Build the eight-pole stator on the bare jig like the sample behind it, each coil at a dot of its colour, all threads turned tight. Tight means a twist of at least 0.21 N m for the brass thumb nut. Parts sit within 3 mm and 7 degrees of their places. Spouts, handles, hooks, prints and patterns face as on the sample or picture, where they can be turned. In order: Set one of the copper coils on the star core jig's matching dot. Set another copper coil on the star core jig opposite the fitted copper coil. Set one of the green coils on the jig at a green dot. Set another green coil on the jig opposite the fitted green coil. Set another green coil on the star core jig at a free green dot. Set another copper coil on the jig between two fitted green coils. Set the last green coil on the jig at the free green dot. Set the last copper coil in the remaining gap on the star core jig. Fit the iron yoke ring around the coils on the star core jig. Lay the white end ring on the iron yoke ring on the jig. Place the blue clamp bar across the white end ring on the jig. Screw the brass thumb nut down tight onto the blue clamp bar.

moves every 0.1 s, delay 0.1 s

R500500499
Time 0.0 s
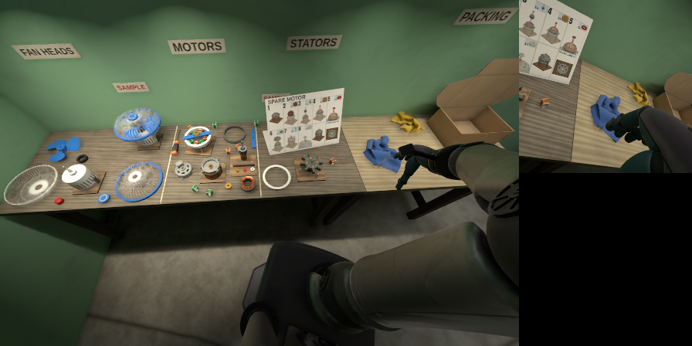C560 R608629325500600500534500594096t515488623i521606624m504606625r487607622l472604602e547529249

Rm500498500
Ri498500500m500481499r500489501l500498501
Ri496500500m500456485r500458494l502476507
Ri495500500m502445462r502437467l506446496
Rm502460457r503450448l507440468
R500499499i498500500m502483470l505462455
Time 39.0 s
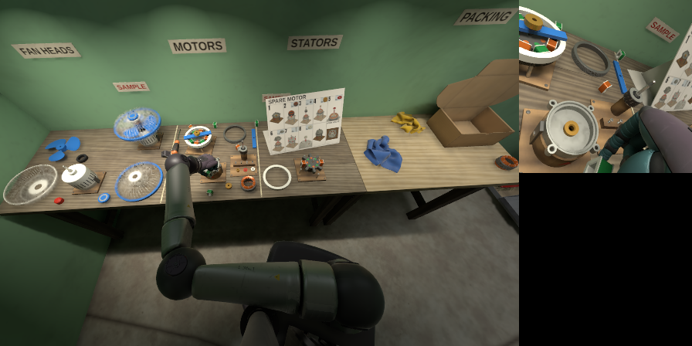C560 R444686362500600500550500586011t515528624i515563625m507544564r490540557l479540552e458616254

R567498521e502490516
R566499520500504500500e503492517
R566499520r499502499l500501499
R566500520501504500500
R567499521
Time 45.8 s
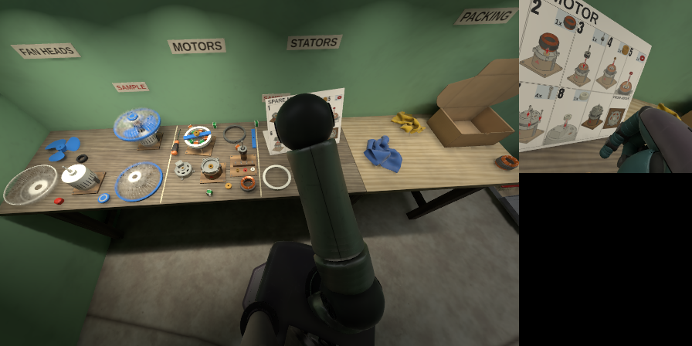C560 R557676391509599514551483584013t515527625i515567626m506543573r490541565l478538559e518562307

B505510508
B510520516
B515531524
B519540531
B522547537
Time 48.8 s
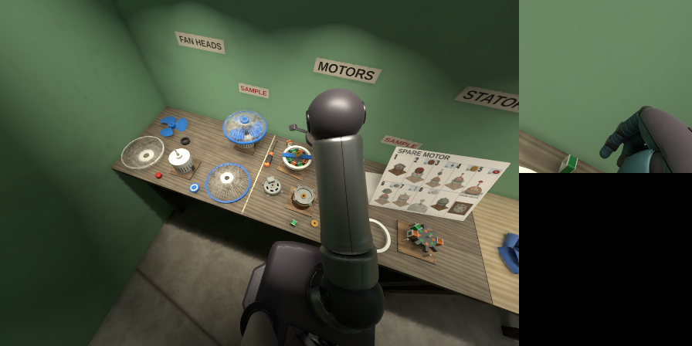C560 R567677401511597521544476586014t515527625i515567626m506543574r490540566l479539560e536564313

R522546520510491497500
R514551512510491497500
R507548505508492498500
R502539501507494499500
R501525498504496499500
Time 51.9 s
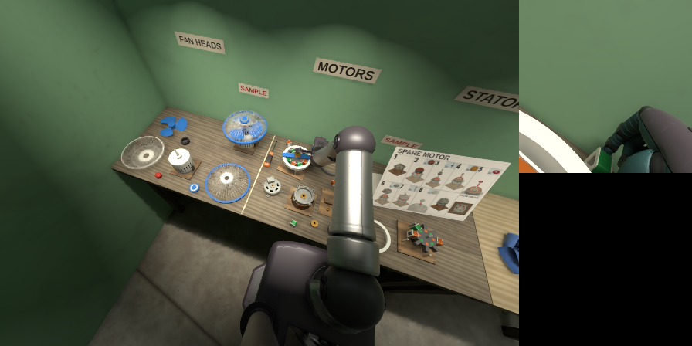C560 R578713416513592538530460586011t515528625i515565625m506544571r490540563l479539557e562601327

R498476492m500500497r500500497
R497474489m500500497r500500497l500500498
R496473487m500500497r500501497l500500498
R496475488
R497478489m500500497r500501498l500501498
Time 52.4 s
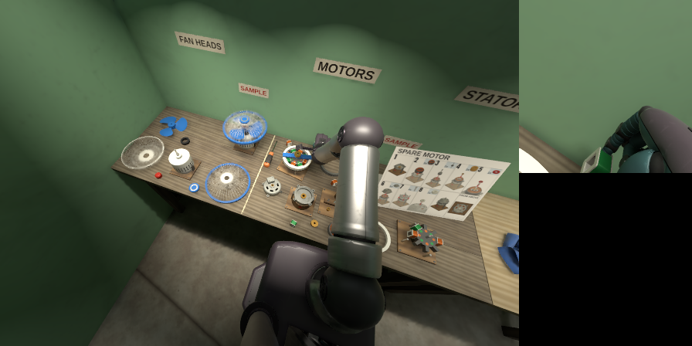C560 R577703413513591538530460586011t515528625i515565625m507544566r490541559l479540553e561592325

R498485492
R499491495
R500496497t502515496m500501498r500501499l500501499
hold
hold
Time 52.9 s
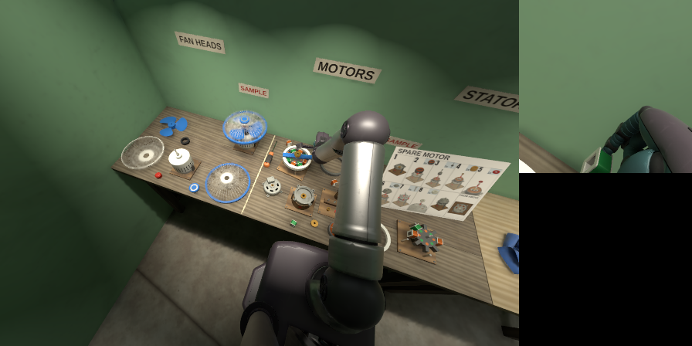C560 R576699410513591538530460586012t515528625i515565625m507544563r490542557l478541551e560586323

Rr499501499
R501497499
R501484498500502500500
R502469496500504500500
R505452491500506500500
R511445483500507500500
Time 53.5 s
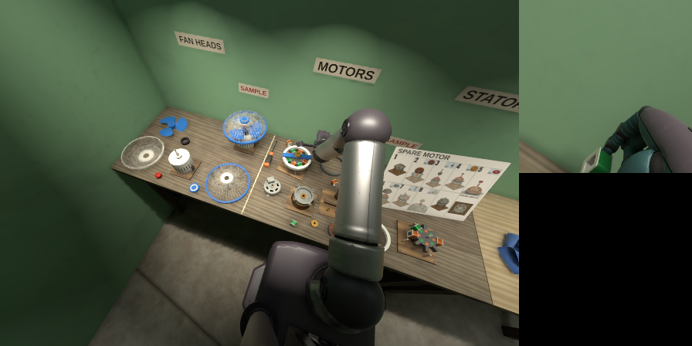C560 R576695410514592538532460586012t515528625i515565625m507545562r490542556l478542551e559582322

R522452470499508501500
R531466457499508501500
R538482448499508501500
R542492444499508500500
R542497442499508500500
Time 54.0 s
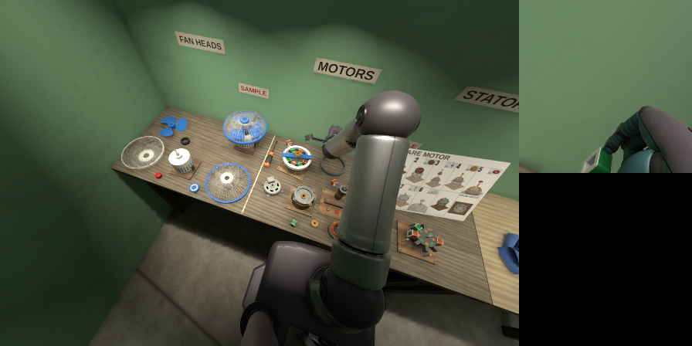C560 R585677397517592535541460582012t515528625i515565625m507545562r490542556l478542551e559564312

R542499441499508500500
R542499441499508501500
R542500441499508501500
R542500442499508501500
R542500442499508500500
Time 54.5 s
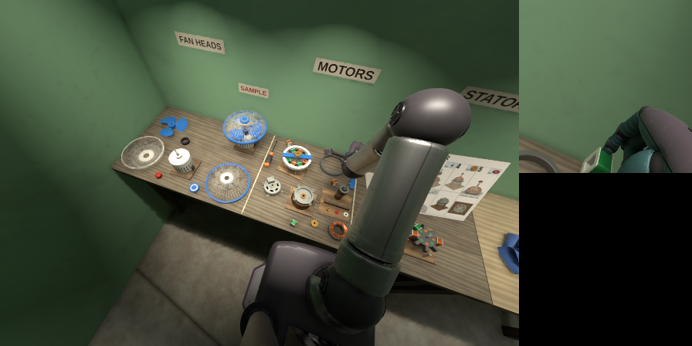C560 R603677373521592532551462577012t515528625i515565625m507545562r490542556l478542551e569558303

R542500442499508500500
R542499442499508500500
R542499442499508501500e528494475
R542499441499509501500e528495474
R542500441499509501500e527497473
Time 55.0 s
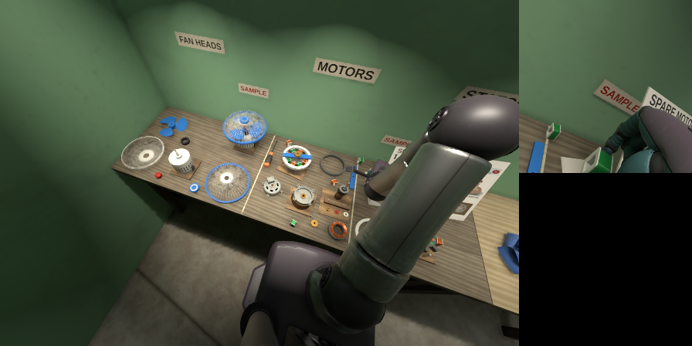C560 R621677348524593528560463571012t515528625i515565625m507545562r490542556l478542551e579555294

R542499441500508501500e525498474
R542499442499508501500e524499473
R542500442499508501500
R542500442499508500500
R542500442499508500500
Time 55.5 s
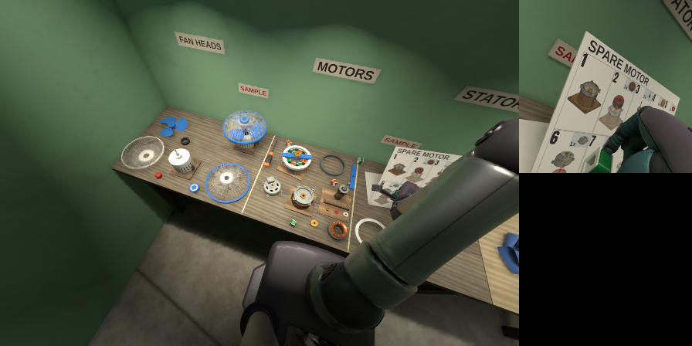C560 R638677324526594524569465564012t515528625i515565625m507545562r490542556l478542551e590553283

R542499442500508500500
R541499441500509501500
R541499441500509501500
R541499441499508501500
R541500442499508501500
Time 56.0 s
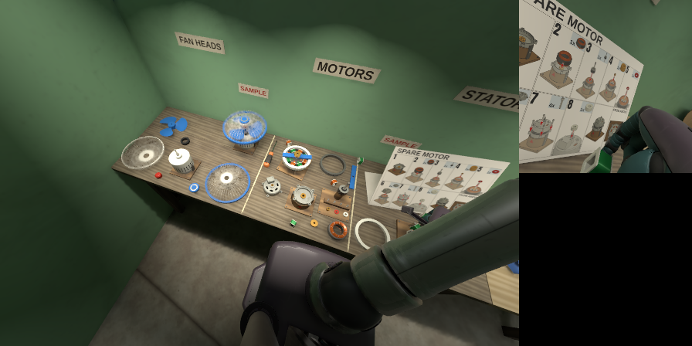C560 R656677299528594520576466555012t515528625i515565625m507545562r490542556l478542551e599554270

R541503443499508500500
R537516448499509500500
R531531455499508500500
R521548469500508501500
R513557481500508501500
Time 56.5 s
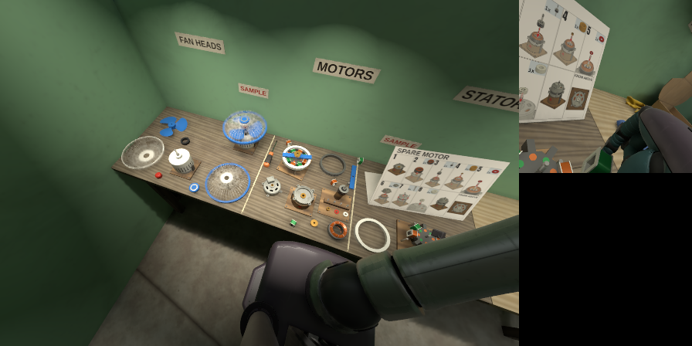C560 R673682277529594516583467546012t515528625i515565625m507545562r490542556l478542551e608560260

R505555491
R501545496
R499528498499502499500
hold
hold
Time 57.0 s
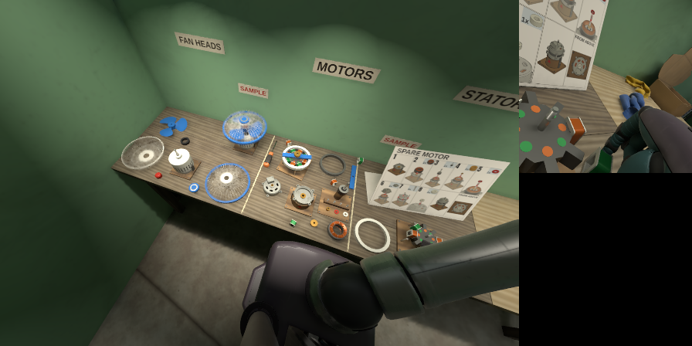C560 R676703271529595514586468540012t515528625i515565625m507545562r490542556l478542551e619578262

hold
hold
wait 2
R497499501
hold
hold
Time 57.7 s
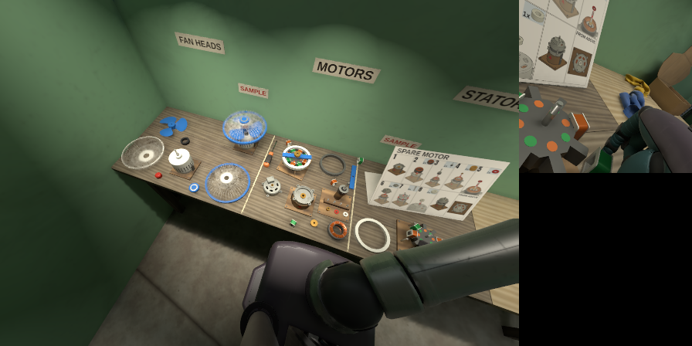C560 R676704271529595513586468539012t515528625i515565625m507545562r490542556l478542551e620579263

hold
hold
R499498502500500502500
R499498505499500504500
R498498507
R496499508499500502500
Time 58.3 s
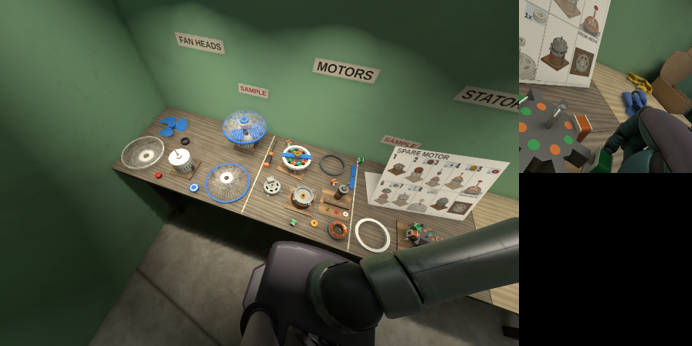C560 R676703273527596512587470539012t515528625i515565625m507545562r490542556l478542551e619578263

R494499509
R493499510
R494499511
R494499510
R495499508
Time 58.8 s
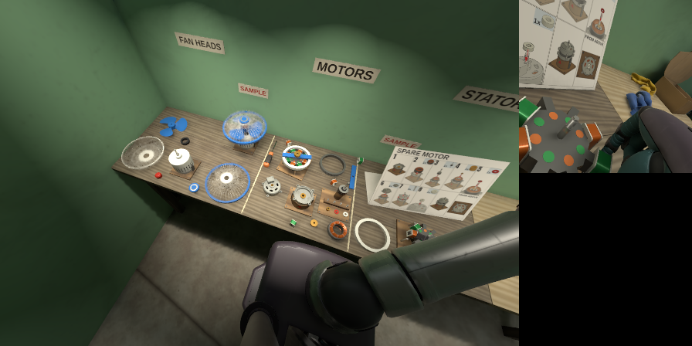C560 R674703277526596512587472540012t514528624i515565625m507545562r490542556l478542551e618577266

R496499506
R497499504
hold
hold
Rt502511497i501491498
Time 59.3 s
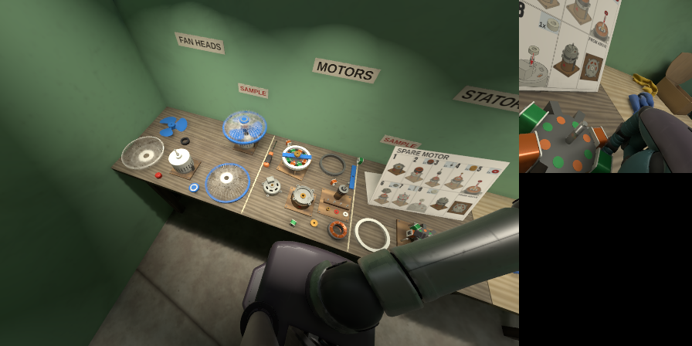C560 R673704279526596512587472540011t513528624i515565625m507545562r490542556l478542551e617577268

Rt501504499i501497499
Rt500499500i500501500
Rt501497500i500503500
Ri500502500
hold
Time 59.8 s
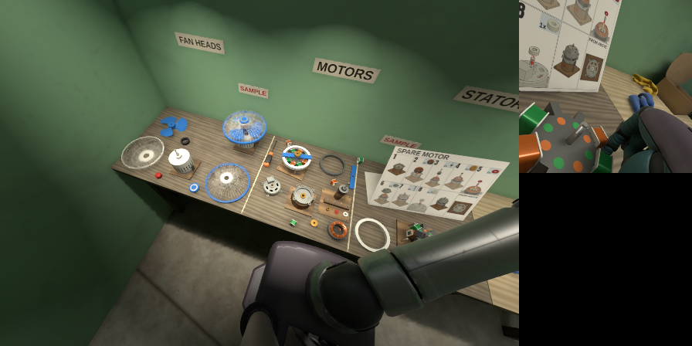C560 R673703279526596512587472540014t512527624i515567625m507545562r490542556l478542551e617577268

hold
R498499500t502498500
R498497500i500502500
R498485501
R496470502500499499500
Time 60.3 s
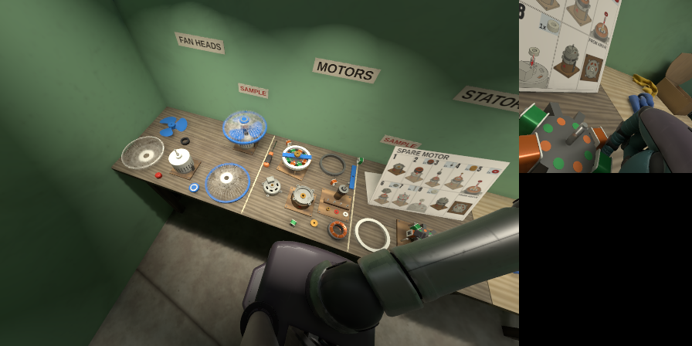C560 R673703279526596512587472540016t512525624i515568625m507545562r490542556l478542551e617577268

R485458510498494498500i500501500
R472455519497490496500i500499500m500499503r500499502l500499501
R461461532496486495500i500499500m500499507r501497503l500500503
R455469541496485494500t501500500m500499508r500499506l500499503
R453479548496484494500m500500506r500499504l501498506
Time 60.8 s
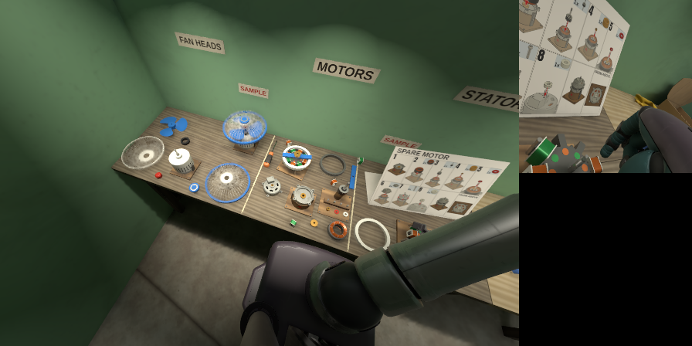C560 R664687287529595512581469551016t514525624i515568625m507544567r490540558l478541553e608563269

R453486552496484494500m499500505
R454491554496484494500m499500502r500500502l500500503
R455494556497484494500m500500502r500500502l500500502
R456497557498484494500r500500502
R457500557498484493500r500500502
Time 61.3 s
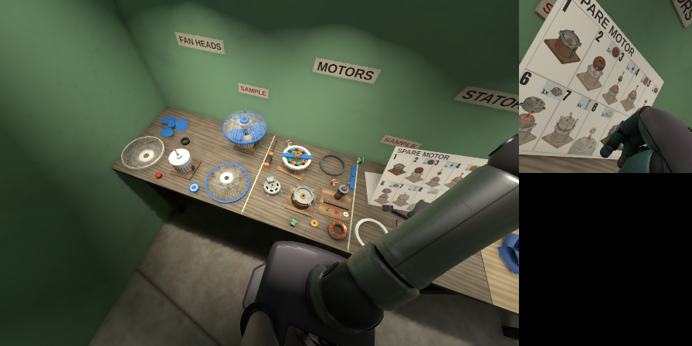C560 R645682310534593514564466569016t515525624i515568625m506543573r490540563l478539559e596557281

R458501557498484493500m500500501r500500502
R458502557498484493500r500500502
R460503559499484493500
R462504560499484493500
R468507562500484493500
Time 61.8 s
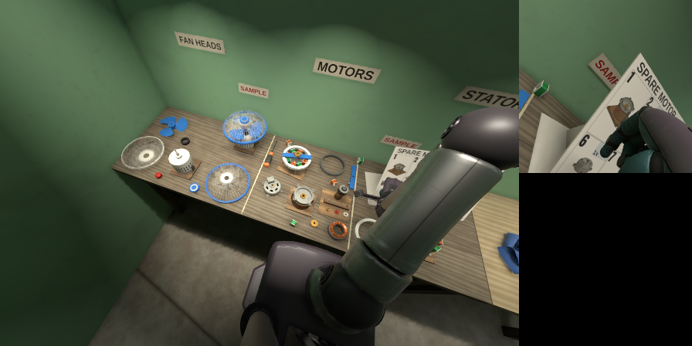C560 R629683335540590520542463583016t515525624i515568625m507543574r490540566l478539559e586559294

R474510564500484493500
R483514565501487494500
R492517566501489495500
R503521565
R513523563
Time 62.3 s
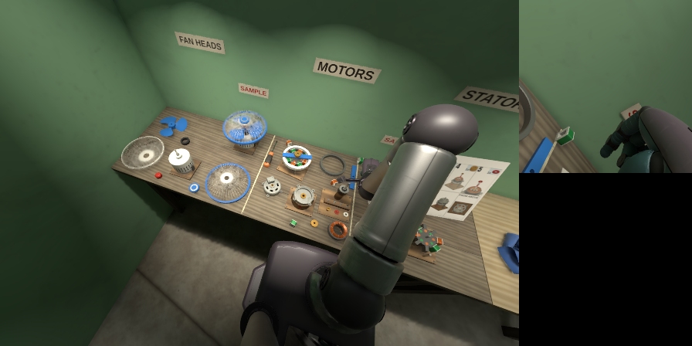C560 R621688363543586528521460589016t515525624i515568625m507543574r490540566l478539559e580567306

R522525559
R528525553
R528523543
R526519532
R518511519
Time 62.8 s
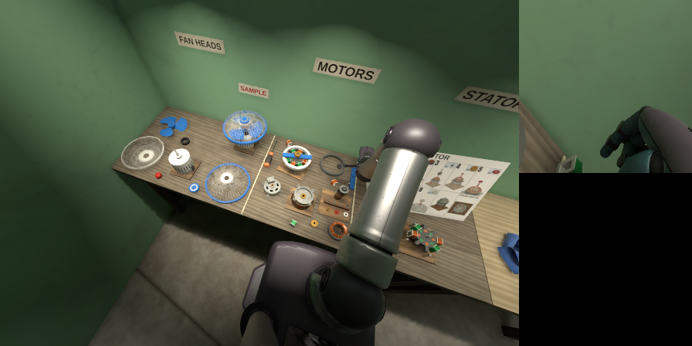C560 R630699386543586528520460590016t515525624i515568625m507543574r490540566l478539559e582584314

R510505508
hold
hold
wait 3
R501499498
hold
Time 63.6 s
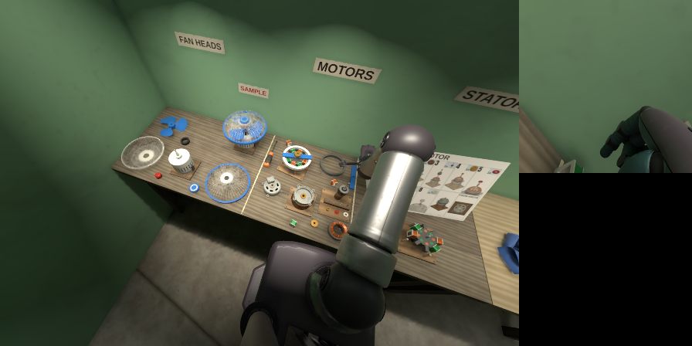C560 R633701390543586529520460589016t515525624i515568625m507543574r490540566l478539559e584589316

hold
hold
hold
R502510504500499500500t500498500i500502500
R503520509500498500500
R504527511
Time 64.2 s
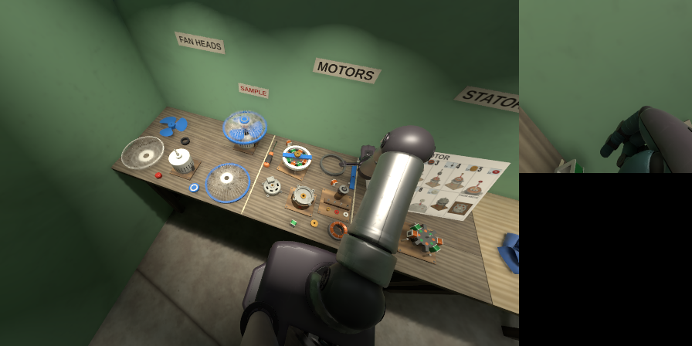C560 R634702391543586529519460590017t515524624i515569625m507543574r490540566l478539559e584590316

R504526510
R502522505500499500500
R501518502
R500512500
hold
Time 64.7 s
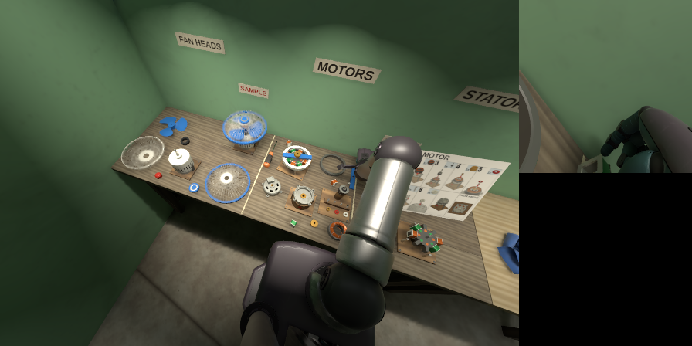C560 R635713394542586529518461590019t515523624i515570625m507543574r490540566l478539559e586601318

hold
hold
Rt501506500i500495500
Rt501502500i500499500
Rt501506499i501495499m500500499r500500499l501500499
Rt500501500i500499500m500501500r500501500l501500500
